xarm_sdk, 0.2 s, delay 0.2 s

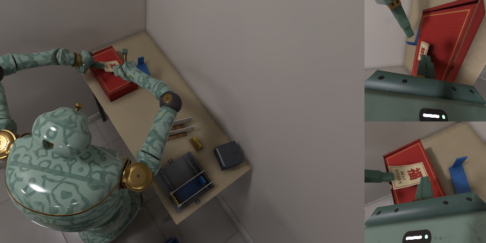R 658 19 141, 58 39 -71, 57 -82 1, 0. L 632 121 134, 42 -68 -60, -45 42 -79, 0. Base. Camera -103 -305 1250, 43 -5 -90, 20 -97 14
right.set_servo_cartesian([658.0, 19.4, 140.5, 179.3, -44.5, 35.1])
right.set_gripper_position(0)
left.set_servo_cartesian([631.7, 121.0, 134.2, -127.3, -7.6, -142.9])
left.set_gripper_position(0)
base.move(0.0, 0.0, 0.0)

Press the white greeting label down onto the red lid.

right.set_servo_cartesian([677.7, 56.2, 117.0, 179.3, -44.4, 35.1])
left.set_servo_cartesian([624.8, 127.8, 109.5, -121.8, -6.8, -143.5])
base.move(0.0, 0.1, 0.0)
